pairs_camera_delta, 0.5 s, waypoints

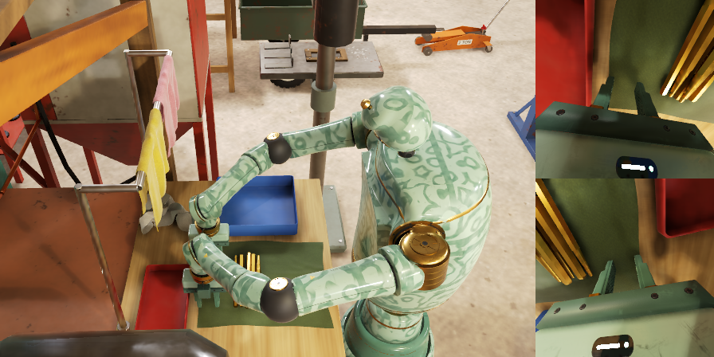R -164 231 1566, 2 74 67, -100 2 0, 34. L -162 337 1447, 1 74 67, 100 -2 0, 37. Base. Camera 1235, 0 -75 -66

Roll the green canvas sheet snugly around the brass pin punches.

R: position x=+0 y=+7 z=+6 rotation rx=+0.0 ry=-0.1 rz=+0.1 | L: position x=+0 y=+8 z=+7 rotation rx=+0.0 ry=-0.1 rz=+0.1 | base forward=+0 left=+0 turn_left=+0.0
